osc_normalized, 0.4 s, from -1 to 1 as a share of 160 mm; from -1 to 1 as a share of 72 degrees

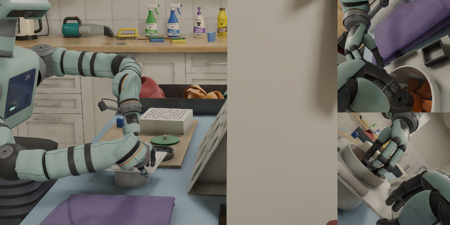R 595 -223 873, 4 49 -87, 7 87 50, 22, tips 13 22 105, 18 56 105, 3 57 105. L 530 -141 882, 1 1 -100, -45 89 1, 26, tips 15 -20 104, 17 -60 105, 3 -58 104. Base. Camera 954 -1605 1400, -20 95 -25, 98 20 -2

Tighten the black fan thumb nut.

[0.000, 0.000, 0.000, 0.000, 0.000, 0.000, 0.45, 0.000, 0.000, 0.000, 0.000, 0.000, 0.000, 0.000, 0.000, 0.000, 0.003, -0.004, 0.003, 0.000, 0.000, 0.672, 0.32, -0.007, 0.003, 0.000, 0.000, 0.000, 0.000, 0.000, -0.006, 0.003, 0.000, 0.000, 0.000]
